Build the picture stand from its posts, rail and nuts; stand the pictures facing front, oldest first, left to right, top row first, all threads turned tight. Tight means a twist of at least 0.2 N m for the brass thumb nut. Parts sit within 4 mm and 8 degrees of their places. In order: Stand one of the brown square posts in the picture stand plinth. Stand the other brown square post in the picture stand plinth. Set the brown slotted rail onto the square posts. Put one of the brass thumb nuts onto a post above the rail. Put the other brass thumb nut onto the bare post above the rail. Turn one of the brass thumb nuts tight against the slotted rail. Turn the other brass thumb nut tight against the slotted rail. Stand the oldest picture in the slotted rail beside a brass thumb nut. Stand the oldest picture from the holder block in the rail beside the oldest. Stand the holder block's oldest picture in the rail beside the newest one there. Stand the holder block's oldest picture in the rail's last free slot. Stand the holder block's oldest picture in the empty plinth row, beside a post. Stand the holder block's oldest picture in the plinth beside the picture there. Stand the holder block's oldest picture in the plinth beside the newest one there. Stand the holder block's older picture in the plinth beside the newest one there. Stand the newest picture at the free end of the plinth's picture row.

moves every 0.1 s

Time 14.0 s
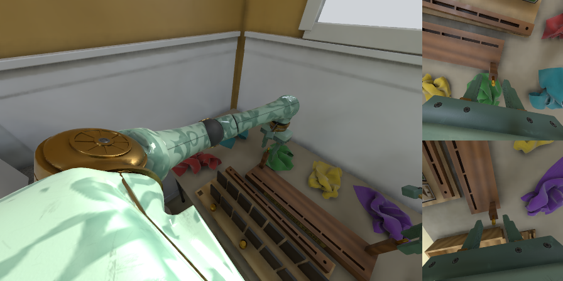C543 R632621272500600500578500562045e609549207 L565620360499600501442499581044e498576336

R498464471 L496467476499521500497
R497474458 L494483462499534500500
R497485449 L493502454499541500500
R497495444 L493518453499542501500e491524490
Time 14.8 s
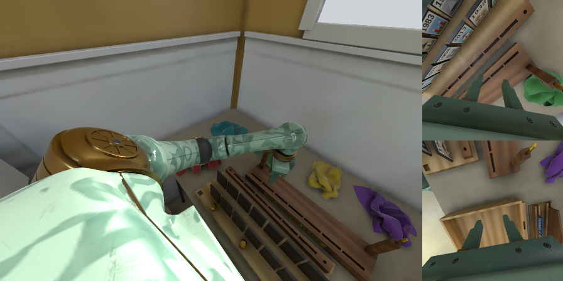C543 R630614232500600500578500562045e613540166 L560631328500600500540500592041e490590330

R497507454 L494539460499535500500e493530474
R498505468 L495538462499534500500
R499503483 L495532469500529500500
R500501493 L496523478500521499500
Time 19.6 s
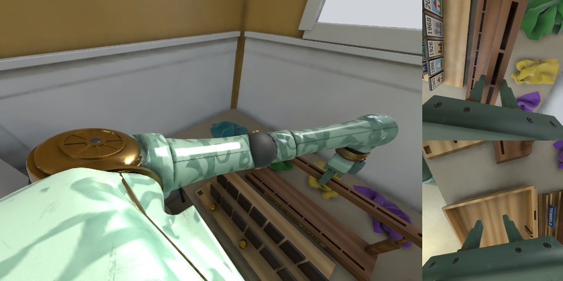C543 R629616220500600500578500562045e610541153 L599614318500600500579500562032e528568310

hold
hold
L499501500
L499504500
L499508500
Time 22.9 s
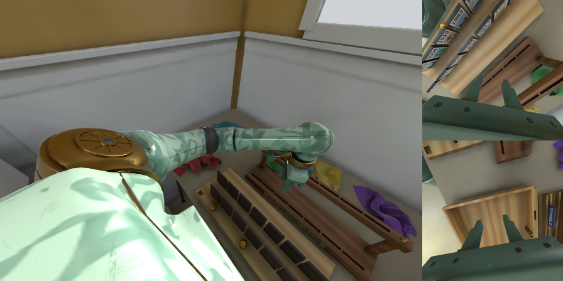C543 R629616220500600500578500562045e610541153 L565619316501600501534499594042e496582333

L445512495499474501500e452504519
L445512496499474501500e451503515
L445511496499475501500e451501512
L446511495499475501500
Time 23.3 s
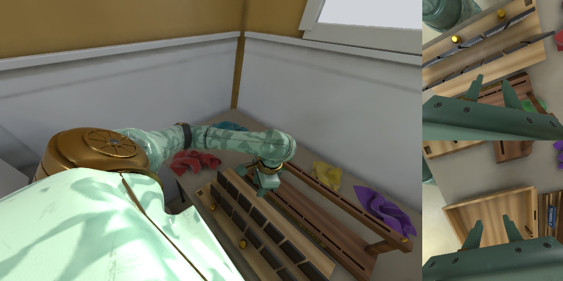C543 R629616220500600500578500562045e610541153 L540624314501600501494500600042e475583340

L446512495499474501500
L446512495499474501500
L445511496500475501500
L446512496500475501500
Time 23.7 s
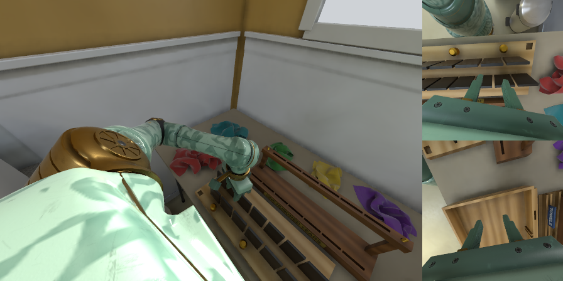C543 R629616220500600500578500562045e610541152 L517629313501600501459500591042e454580342

L452516496500478501500e452490495
L461522496499482501500
L475530498499488501500
L487536500500494500500
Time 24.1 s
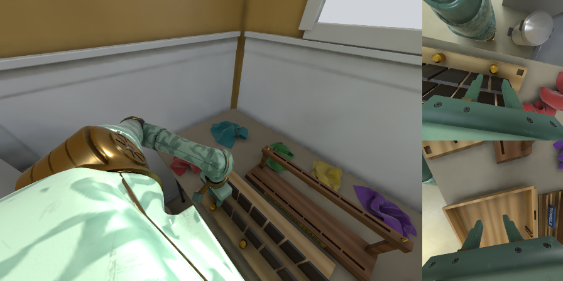C543 R629616220500600500578500562045e610541153 L504639312500600500439500579042e437577340

L495530500500498500500
L498520499
L499509499
hold
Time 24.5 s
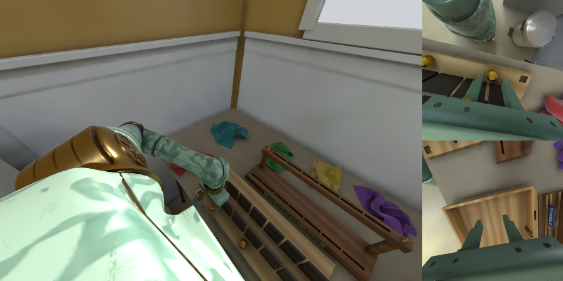C543 R629616220500600500578500562045e610541152 L503647311500600500438500579042e435580337

hold
hold
R494501503500497500497 L500500500500508500500
R486502508500494500500 L500501500500516500500
R473505515500488500500 L500505499500516500500
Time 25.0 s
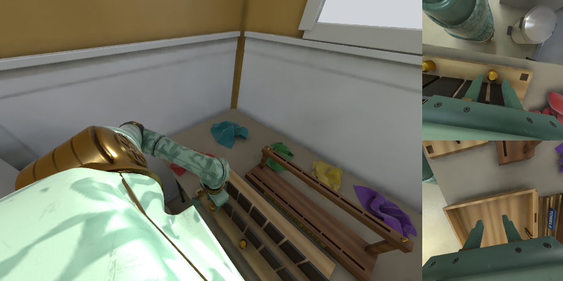C543 R626617221500600500576500566042e610541153 L503647311500600500447500585042e436580338

R463507521500484500500 L500510499500512500500
R456508525500481500500 L500517500
R454508527500480500500 L500522500500502500500
R452508527500479500500 L500521500
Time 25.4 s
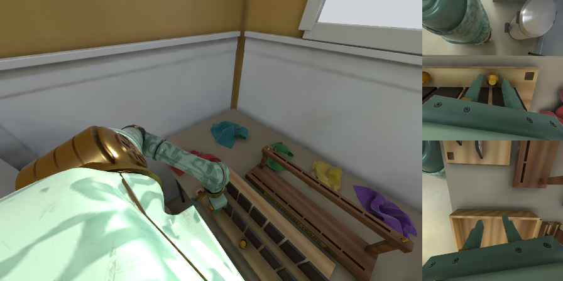C543 R612619230500600500559500581042e613543162 L503652311500600500457500590042e436583336

R452508527500479500500 L499516500500500500460
R453509527500479500500 L499508500501500499460
R453509527500480501500 L500502499500500499463
R452509527500480501500 L500501500500500500500
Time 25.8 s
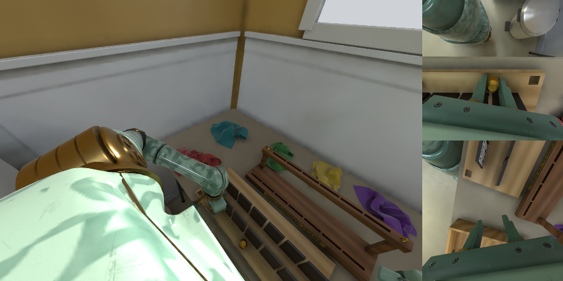C543 R590624242500600499529501596042e614545179 L503658311500600500457500590026e436585335

R452508527501479500500
R453508527501479500500
R453508527500479501500 L500500500
R453509528500480501500 L500495500
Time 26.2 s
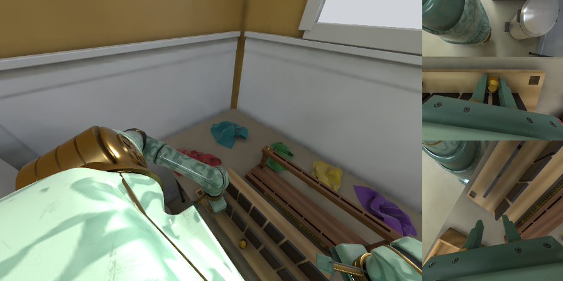C543 R570627254500600499499501600042e611548199 L503658311500600500457500590026e436585335

R453508527500480500500 L500487500
R452508526500479500500 L500472500
R452508526501479500500 L501459500
R453508527501480500500 L502453502500498500500
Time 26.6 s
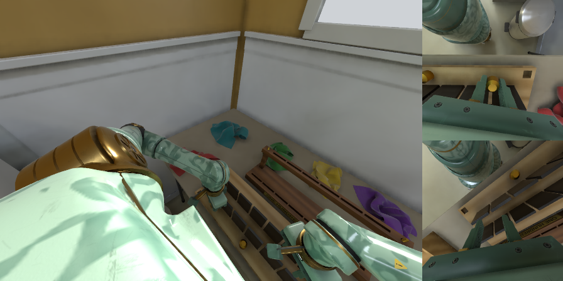C543 R550631265500600499469501595042e601551220 L503647311500600500457500590026e436580337

R454509527500480500500e467511540 L506453505500495500500
R455511526500480501500 L515461513500488501500
R459514523501482501500 L525470522500481501500
R471523516501487500500 L533478530500475500500
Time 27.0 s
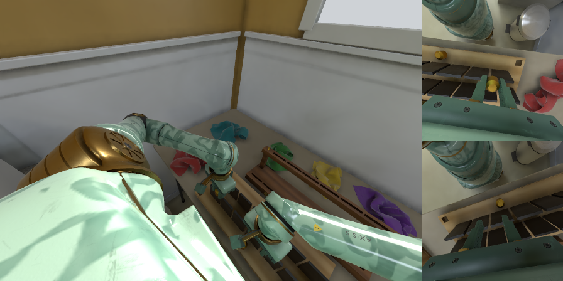C543 R531636276500600499444501583042e587556236 L509631317500600500443500582026e441575342

R483530510500492500500 L537482534500472500500
R493527504 L539484535500471500500
R498519501 L539484535501470500500
R500510500 L539484535501470499500e532499504
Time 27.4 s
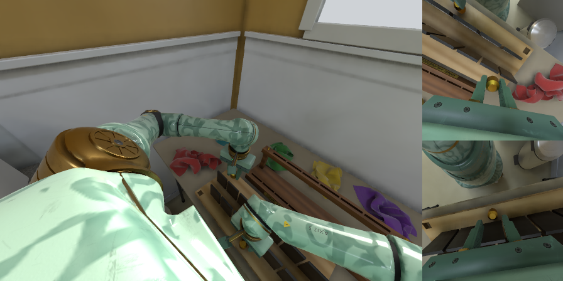C543 R527646278500600499438501578042e580563240 L523625329499600499417500556026e454574345

L538484535501470499500
L538484535501471499500
L538484536501471500500
L539486536501470500500
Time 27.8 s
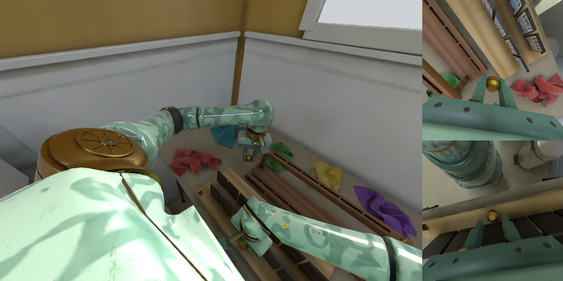C543 R526648279500600499438501578042e580563239 L539619344500600499401500517026e469571347

L539489536501470500500
L538494535501470499500e542495494
L536497534502472499500e542496490
L530500528502477500500
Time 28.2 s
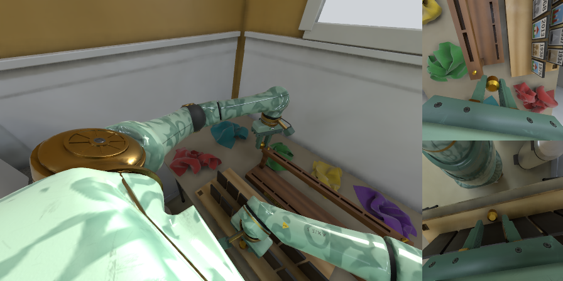C543 R526647279500600499438501578042e580563239 L556615360499600499405499469026e486568344

L522500520501483500500
R500500499 L512500511501490499500
L505500506
L501501502501499500500
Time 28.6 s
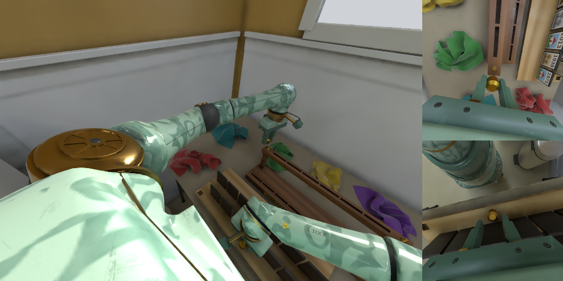C543 R527648279500600499438500578042e580563239 L563615366500600499412500453026e495566342

L500500500
hold
hold
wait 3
L499500499
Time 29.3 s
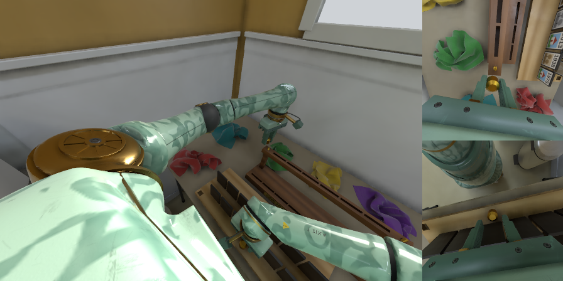C543 R527648279500600499438500578042e580563239 L563615367500600500412500453026e495566342

hold
L500499499
L500499499
hold
R500500499500499500500
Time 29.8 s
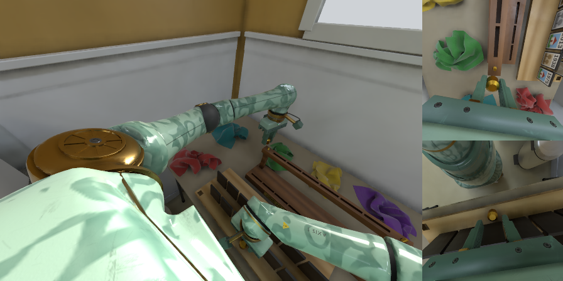C543 R527648279500600499438500578042e580563239 L563615366500600500412500453026e495566342

R500502499501493500500
R500507499501488500500
R500515500500489500500
R500521500500493500500
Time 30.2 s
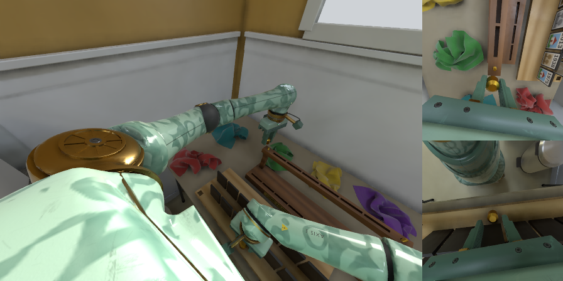C543 R527651278500600500429500570042e579564240 L563615366500600500412500453026e495566342

R499520500500497500500
R500516499
R499508499
R500503499
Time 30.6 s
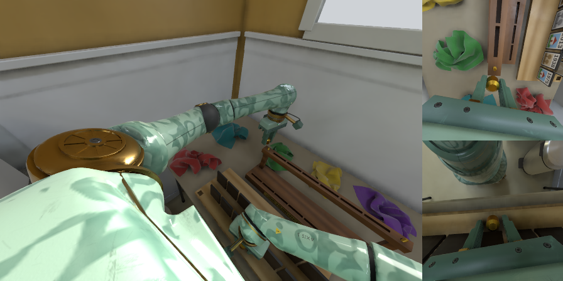C543 R527658278500600500427500568042e578568239 L563615366500600500412500453026e495566342

hold
R500499500500500500460
R500499500
hold
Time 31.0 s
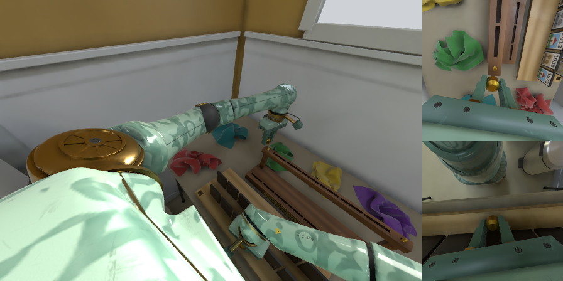C543 R527658278500600500427500568026e578568239 L563615366500600500412500453026e495566342

hold
R500498499
R499493499
R499485500
R500471500e508484501
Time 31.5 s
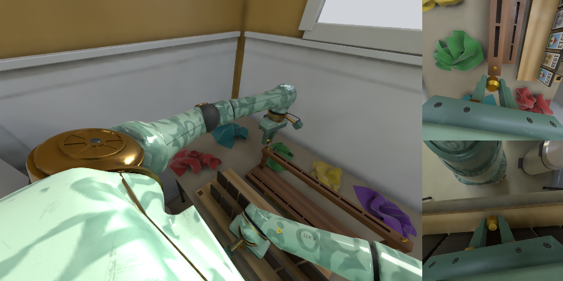C543 R527656278500600500427500568026e578566240 L563615366500600500412500453026e495566342

R500458500e511476501
R504452500
R510454499500501500500
R524463498500503500500
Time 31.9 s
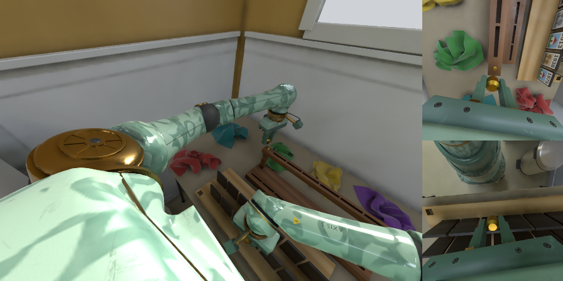C543 R528639278500600500427500568026e584555239 L563615366500600500412500453026e495566342

R538474498500505500500
R548483499499506500500
R553487499499507500500
R555488498500507500500
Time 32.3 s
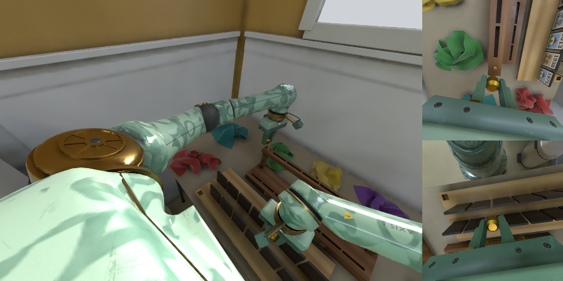C543 R547628278500600500433500574026e595547230 L563615366500600500412500453026e495566342

R554488498500507500500
R555488498500507499500e520492472
R555488498500507499500
R555488498500507500500
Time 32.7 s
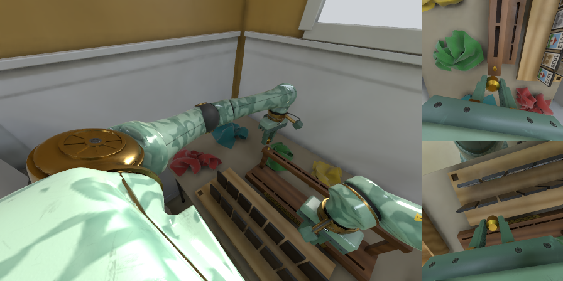C543 R567624277500600500440500580026e604543218 L563615366500600500412500453026e495566342

R555488498500508500500
R554488498500508499500
R554488498500507499500
R554489498500507499500
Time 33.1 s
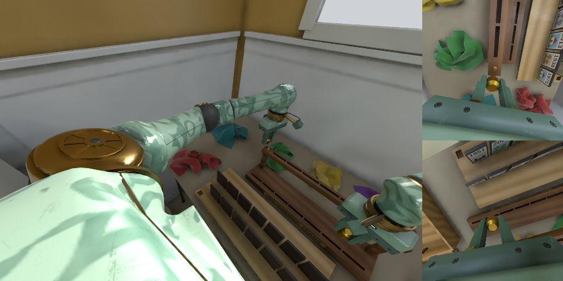C543 R590619277500600500449500586026e608540209 L563615366500600500412500453026e495566342

R555490498500507500500
R555492498500507500500
R555494498500507500500
R554497498500507499500
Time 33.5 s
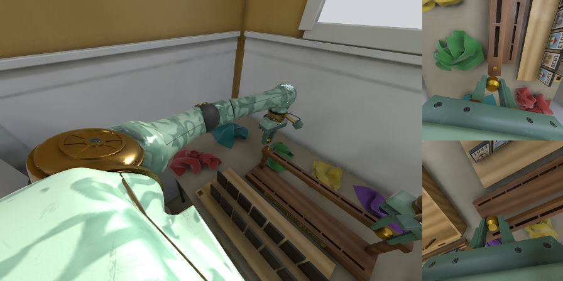C543 R617616276499600500459500591026e609539207 L563615366500600500412500453026e495566342

R551499498500507499500
R541500498500505499500
R530500499500504499500
R517499500
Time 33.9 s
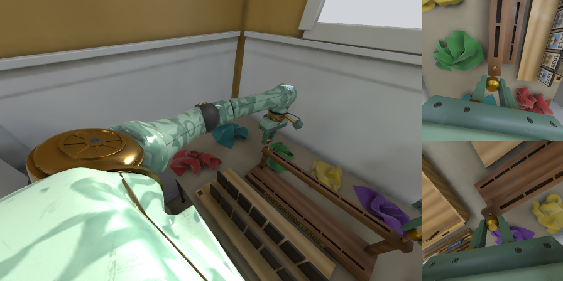C543 R635616275499600500467500594026e607542211 L563615366500600500412500453026e494566342

R507499500
hold
hold
hold
R500499500
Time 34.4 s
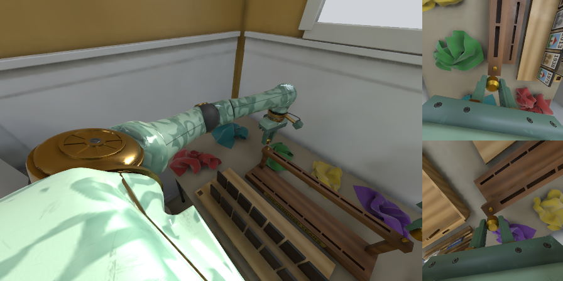C543 R637616276500600500467500594026e607542212 L563615366500600500412500453026e495566342

hold
hold
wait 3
R499499499
hold
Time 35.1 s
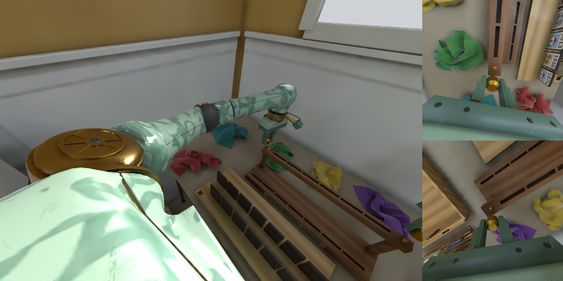C543 R637616276500600500467500594026e607542212 L563615366500600500412500453026e495566342

hold
hold
R496499498500497500500 L502499496500493500500
R491499496500494500500 L504499491500485500500
R488499495500491500500 L505499487501480500500
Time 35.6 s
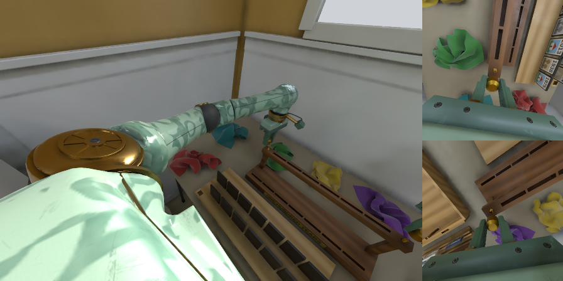C543 R635616275500600500463500593026e607542210 L564615365500600500417500444026e495566341

R488499495500490500500 L505499487501479500500
R492500497 L504500492500485499500
R496502499500497500500 L502502497
R499505499 L499506499
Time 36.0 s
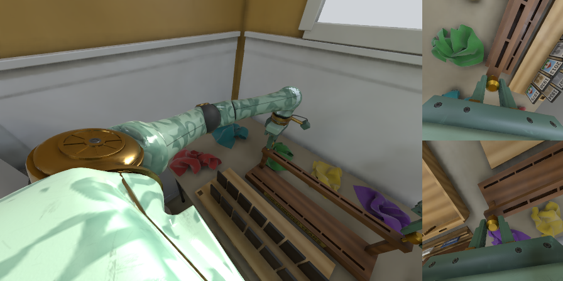C543 R632616274500600500455500589026e608541208 L566615361500600500431500428026e495566341

R499507499 L499508500
R500508499 L499509500
R500508500 L500509499
R499507500 L499507499
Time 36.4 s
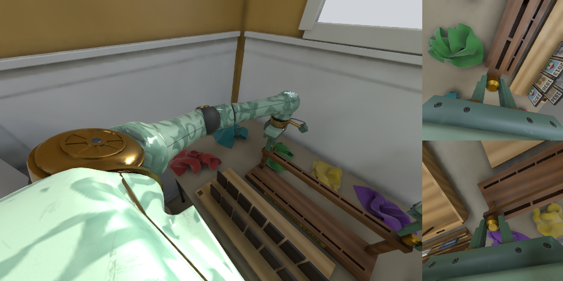C543 R632620274500600500454500589026e608543208 L565619361500600500430500428026e495568341

R499505500 L500504500
L499502500
hold
hold
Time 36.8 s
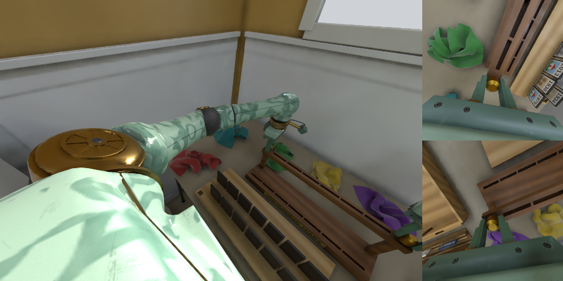C543 R632621274500600500454500589026e608544209 L566620361501600500430501428026e495569341

R500502500500523501500 L499502500500522501500
R500502499501545501500 L499502500500545500500
R499502499501555500500 L500502500500556500500
R499502500500557500500 L500502500500558500500
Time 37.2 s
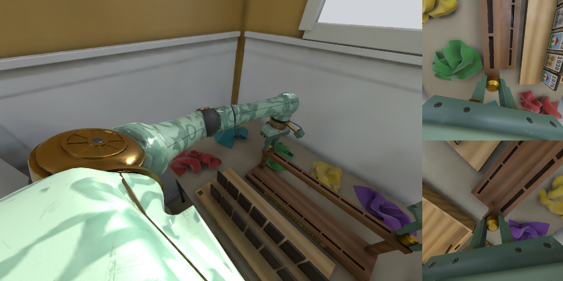C543 R632620274500600500493500600026e609544208 L565620361501600500408501461026e496569340

R500502500500557501500 L500502500500558500500
R500502500500557501500 L500502500500558499500
R500502499500557500500 L500502500500558499500
R500502499500557500500 L500502499500558499500
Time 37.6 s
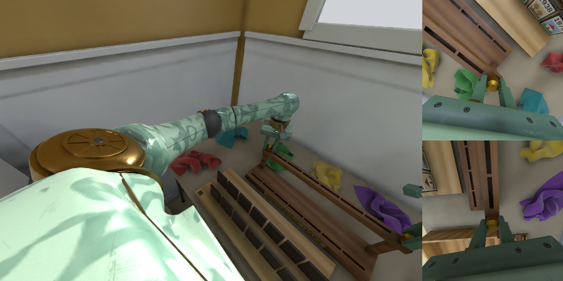C543 R632621274500600500575500567026e609546208 L565620362500600500414500551026e496570340

R500502499500556500500 L501502499500558499500
R500502499500557500500 L501502499500558499500
R500502499500557500500 L501502499499557499500
R500502499500557500500 L500502499499557499500
